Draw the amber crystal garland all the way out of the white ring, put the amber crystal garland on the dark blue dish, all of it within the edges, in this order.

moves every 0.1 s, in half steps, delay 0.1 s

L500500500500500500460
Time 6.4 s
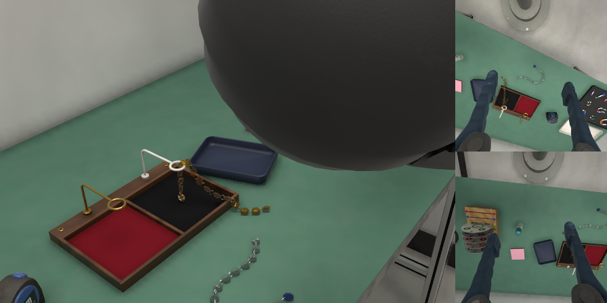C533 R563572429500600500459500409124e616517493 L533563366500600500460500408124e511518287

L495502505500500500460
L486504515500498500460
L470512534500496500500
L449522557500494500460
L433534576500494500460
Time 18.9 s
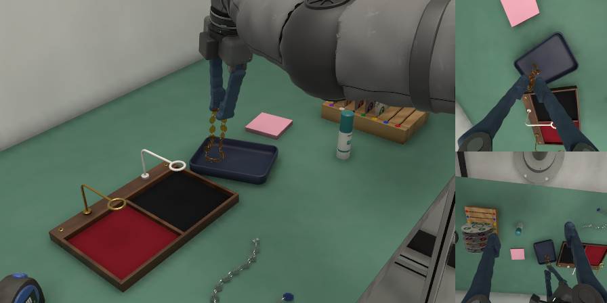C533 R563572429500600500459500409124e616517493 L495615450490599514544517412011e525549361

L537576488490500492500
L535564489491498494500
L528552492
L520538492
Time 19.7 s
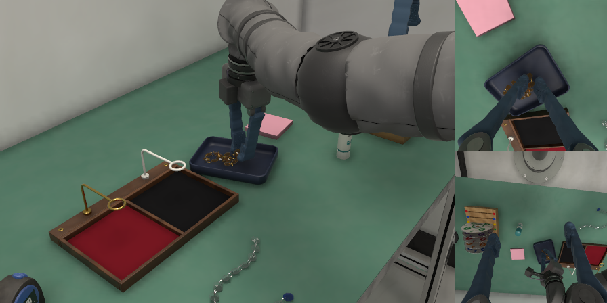C533 R563572429500600500459500409124e616517493 L504634447495600506546508411011e529559363

hold
hold
hold
hold
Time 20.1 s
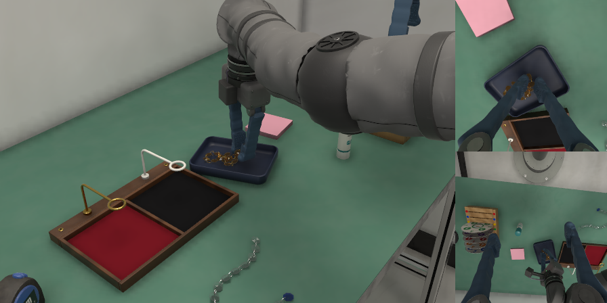C533 R563572429500600500459500409124e616517493 L504634447496600506546507411011e529559363

hold
hold
hold
hold
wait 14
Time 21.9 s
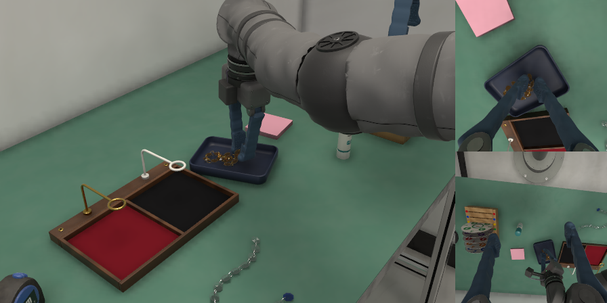C533 R563572429500600500459500409124e616517493 L504634447496600506546507411011e529559363

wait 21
L500500500500500500517
hold
hold
hold
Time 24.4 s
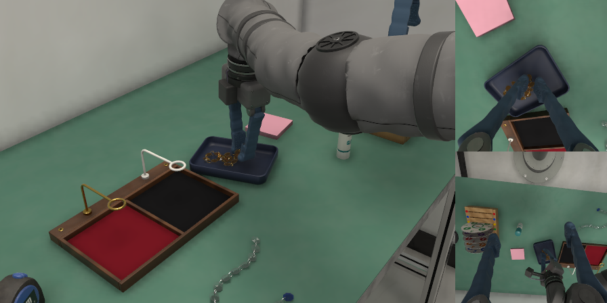C533 R563572429500600500459500409124e616517493 L504634447496600506546507411017e529559363

hold
hold
L500496500
L500488500
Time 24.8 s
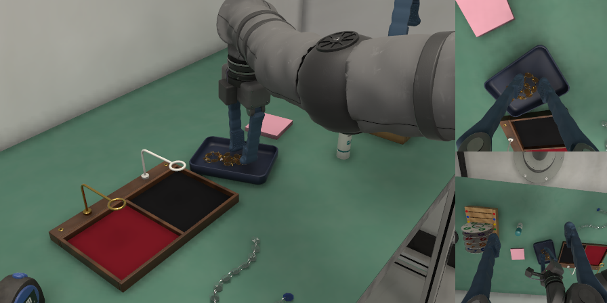C533 R563572429500600500459500409124e616517493 L504634447496600506546507411028e529559363

L500472498
L501450496498500500500
L504426493
L509404488497502497500
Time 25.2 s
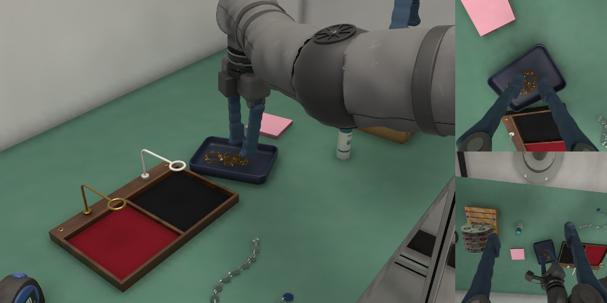C533 R563572429500600500459500409124e616517493 L504627447496600506546507411028e527555362

L514394483495500497500
L515400477495500497500
L517416477495500497500e483454484
L512440480e488470487
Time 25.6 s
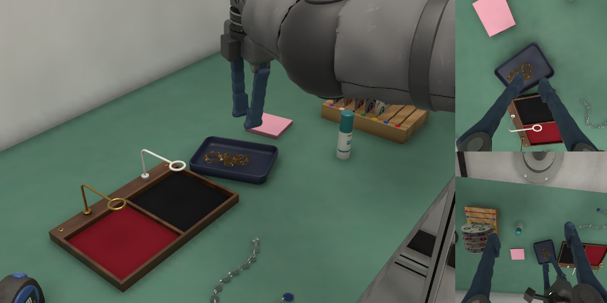C533 R563572429500600500459500409124e616517493 L506612444497600504546505411028e524547360

L509462488
L505480495
hold
hold
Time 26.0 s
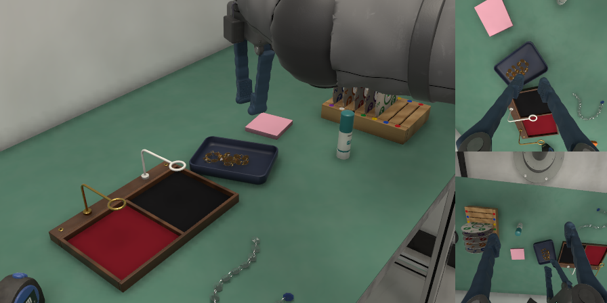C533 R563572429500600500459500409124e616517493 L508605442498600503546503411028e522543357

L500500500498500500500
hold
hold
hold
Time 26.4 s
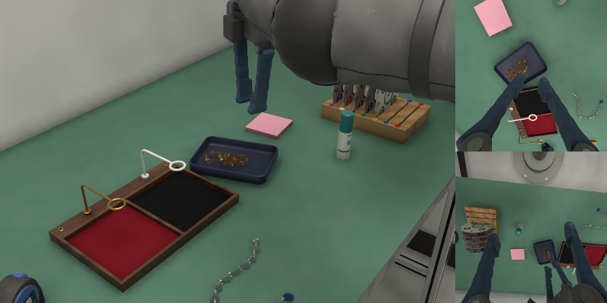C533 R563572429500600500459500409124e616517493 L508605442498600502546503411028e522542358

hold
hold
hold
hold
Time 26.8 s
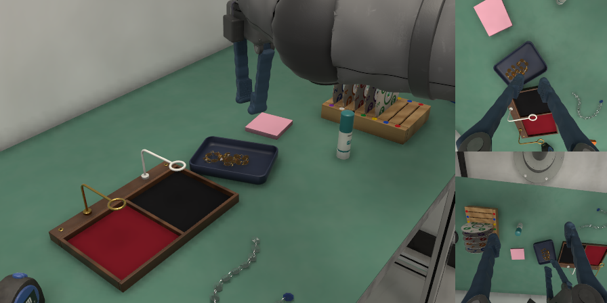C533 R563572429500600500459500409124e616517493 L508605442498600502546503411028e522542358

hold
hold
hold
hold
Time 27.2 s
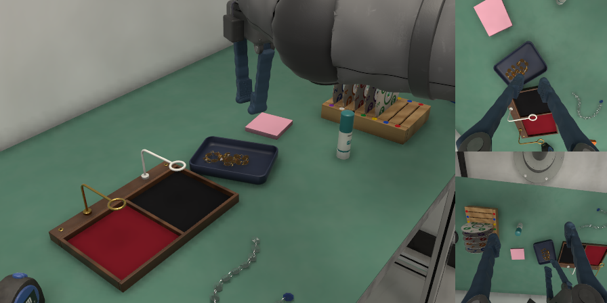C533 R563572429500600500459500409124e616517493 L508605442498600502546503411028e522542358

done
